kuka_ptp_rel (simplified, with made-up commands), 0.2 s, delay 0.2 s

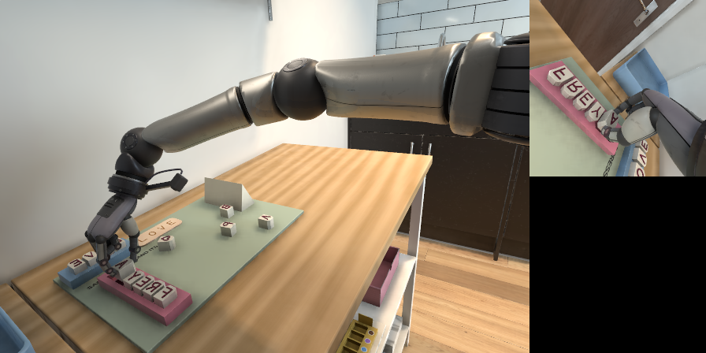R joints 96 57 61 49 -34 -58 -74, 574 -387 56, 0 0 -100, 69 72 0, 15, tips 13 20 104, 13 58 105, 6 38 53, -8 36 46. Torso joints 791. Base. Camera 381 78 354, -13 -92 -36, -98 17 -10

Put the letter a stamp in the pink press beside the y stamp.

PTP_REL {A1 -0.87, A2 -0.29, A3 0.16, A4 -0.72, A5 0.58, A6 0.14, A7 -0.75}
GRIP(0.0)
